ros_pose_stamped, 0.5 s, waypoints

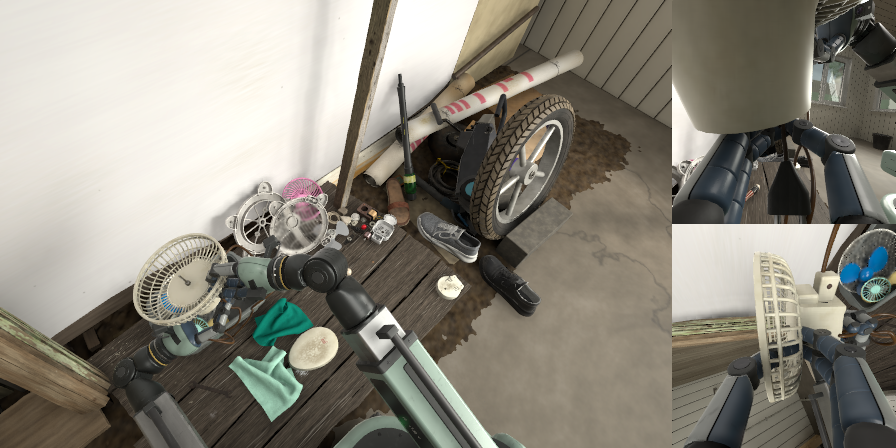R 638 -34 604, 69 54 -48, -36 -31 -88, 0, tips 0 9 138, 12 23 150, -12 23 150. L 631 -46 495, -13 -92 38, -98 18 9, 0, tips 0 6 144, 12 -1 145, -12 1 145. Camera 250 83 1340, 36 -43 -82, -68 -72 8
right_pose: {position: {x: 0.6380, y: -0.0342, z: 0.6037}, orientation: {x: -0.776, y: 0.369, z: -0.229, w: 0.458}}
right_gripper: {position: 0.0000}
right_thumb: {thumb_x: 0.0000, thumb_y: 0.0094, thumb_z: 0.1385}
right_index: {index_x: 0.0115, index_y: 0.0231, index_z: 0.1500}
right_middle: {middle_x: -0.0115, middle_y: 0.0230, middle_z: 0.1500}
left_pose: {position: {x: 0.6314, y: -0.0464, z: 0.4949}, orientation: {x: 0.383, y: -0.404, z: 0.514, w: 0.653}}
left_gripper: {position: 0.0000}
left_thumb: {thumb_x: 0.0000, thumb_y: 0.0058, thumb_z: 0.1436}
left_index: {index_x: 0.0115, index_y: -0.0007, index_z: 0.1449}
left_middle: {middle_x: -0.0115, middle_y: 0.0009, middle_z: 0.1446}

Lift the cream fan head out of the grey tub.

right_pose: {position: {x: 0.6382, y: -0.0332, z: 0.6147}, orientation: {x: -0.771, y: 0.366, z: -0.234, w: 0.466}}
right_thumb: {thumb_x: 0.0000, thumb_y: 0.0242, thumb_z: 0.1254}
right_index: {index_x: 0.0115, index_y: -0.0177, index_z: 0.1305}
right_middle: {middle_x: -0.0115, middle_y: -0.0187, middle_z: 0.1289}
left_pose: {position: {x: 0.6258, y: -0.0483, z: 0.4835}, orientation: {x: 0.472, y: -0.333, z: 0.540, w: 0.612}}
left_thumb: {thumb_x: 0.0000, thumb_y: -0.0246, thumb_z: 0.1221}
left_index: {index_x: 0.0115, index_y: 0.0242, index_z: 0.1299}
left_middle: {middle_x: -0.0115, middle_y: 0.0236, middle_z: 0.1296}
